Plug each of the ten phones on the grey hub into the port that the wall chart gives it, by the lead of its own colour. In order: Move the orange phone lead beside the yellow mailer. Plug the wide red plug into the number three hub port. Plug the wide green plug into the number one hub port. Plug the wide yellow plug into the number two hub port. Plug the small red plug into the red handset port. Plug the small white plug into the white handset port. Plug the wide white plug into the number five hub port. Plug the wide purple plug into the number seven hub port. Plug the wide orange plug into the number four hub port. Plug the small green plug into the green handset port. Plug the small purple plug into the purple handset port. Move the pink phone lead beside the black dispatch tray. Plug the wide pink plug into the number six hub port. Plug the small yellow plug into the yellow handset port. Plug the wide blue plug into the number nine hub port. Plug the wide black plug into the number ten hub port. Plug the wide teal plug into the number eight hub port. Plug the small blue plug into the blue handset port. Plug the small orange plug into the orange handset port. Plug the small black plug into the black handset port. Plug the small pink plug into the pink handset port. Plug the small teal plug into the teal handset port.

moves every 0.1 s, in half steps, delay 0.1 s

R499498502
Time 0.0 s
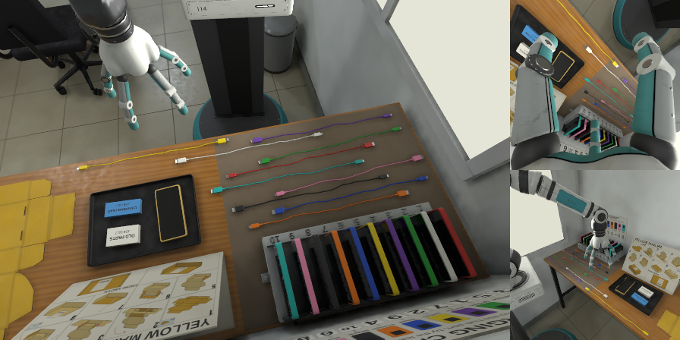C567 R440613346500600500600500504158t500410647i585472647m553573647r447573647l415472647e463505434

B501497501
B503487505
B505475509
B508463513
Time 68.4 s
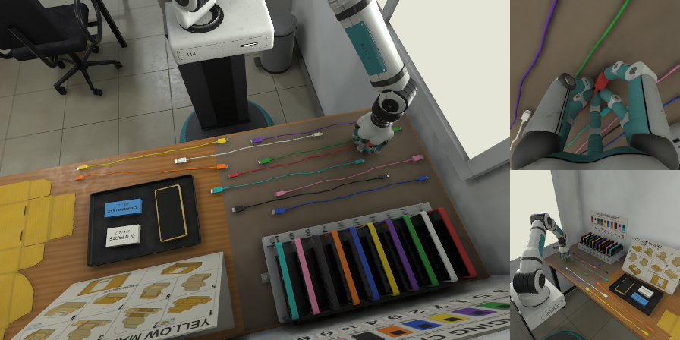C567 R586690353505600500490501400013t500483646i537487646m510513648r495509648l492496649e515566399

Rr504492498
Rt500503499i495502499m496495497r503494495l506505496
Rt500506497i491504497m493492494r506490492l511507495
Rt500505498i492504498m494493495r506491493l511507496
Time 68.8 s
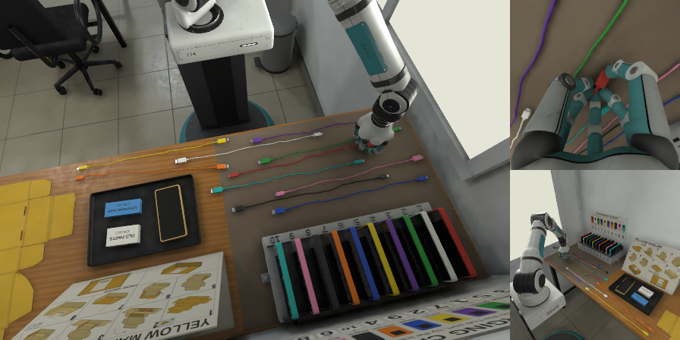C567 R586690353504600500491501400009t500483646i538487646m509511647r497505649l494495648e515566399

R495510503i491503498m494493495r506491493l512506494
Rt500505498i491503498m494492495r506489493l512506493
Rt500506497i489504497m493491494r507488492l513507492
R495508503i488504497m492490493r508488492l515507491
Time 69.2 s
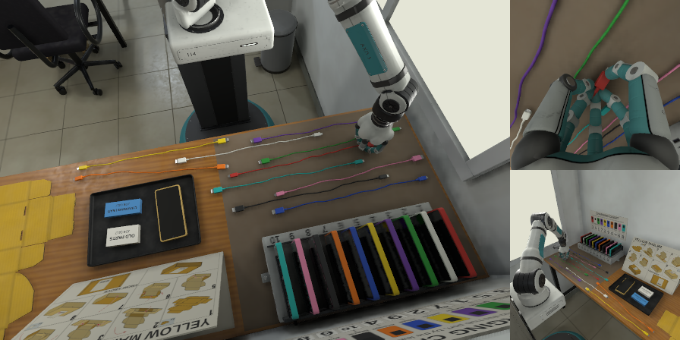C567 R586690353505600500490501400006t500485645i537488645m508510646r498505648l496497649e515566398

R495506503t500507496i487505497m492489493r509486491l516507491
R495504503t500508496i487505497m491488492r510485490l517508490
R495494503501500498500t500508495i486505496m490487491r510484489l519508489
R493484504504500491500t500509495i485505495m489486490r511483488l520509487
R494474501503500487500i486505495m490488491r510484489l519509488
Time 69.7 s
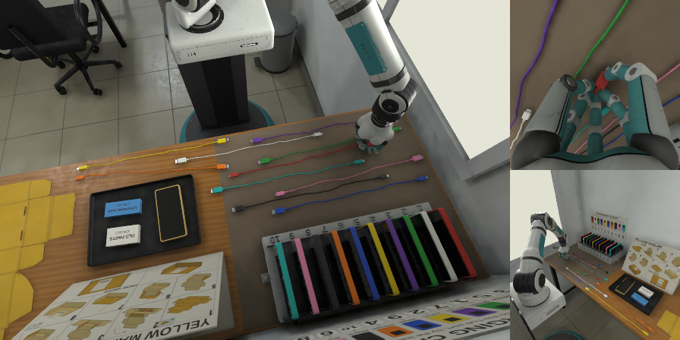C567 R586689353507600502490502400005t500486645i535488646m508510646r499504649l496496650e513564399

R494468499502500485500m490488491
R494468501502500485500
R496472499503500487500r510484489
R498482500502500491500
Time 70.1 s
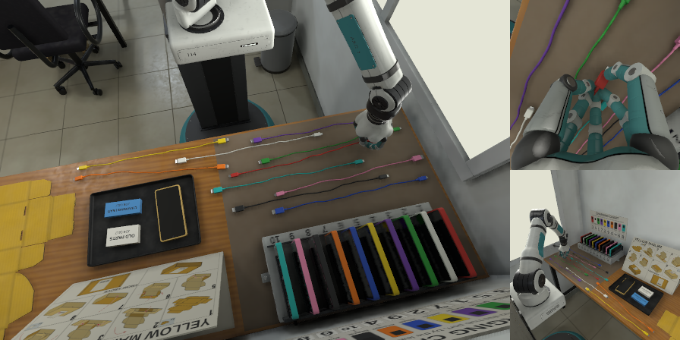C567 R585684353516599503491505401004t500486645i535488646m508509646r499504648l496496650e510559399

Rm489488491l519510488
Ri485506494m489488490r511484488
Rm489487490r511483488l520510487
R496498501t500510495i484506494l521510487
R495494497500506498500r511482487
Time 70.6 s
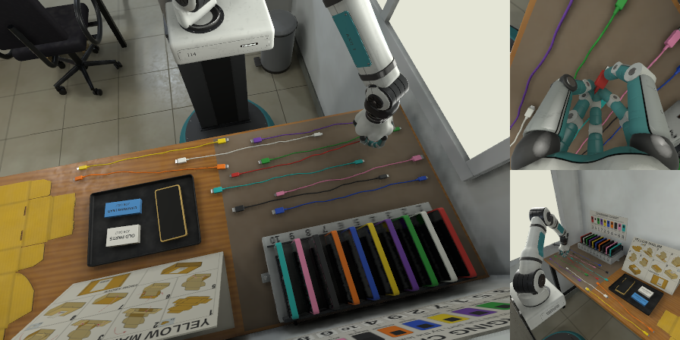C567 R585682353520598504491506401004t500486645i535488646m508509646r499504649l496496650e508558399

R496490493497512495500t500510494i483506493m488486489l521511486
R496484484494522491500t500511494r512481487l522511486
R495480481493530489500
R494478477493532487500
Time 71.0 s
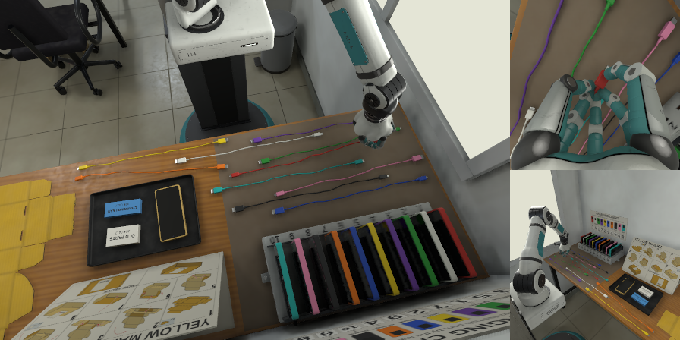C567 R585680351524597500482504402004t500486645i535487646m509508646r499504649l497496649e506556400

R494480477491534488500
R495484479491534488500
R495490479491534488500
R494492477491534490500
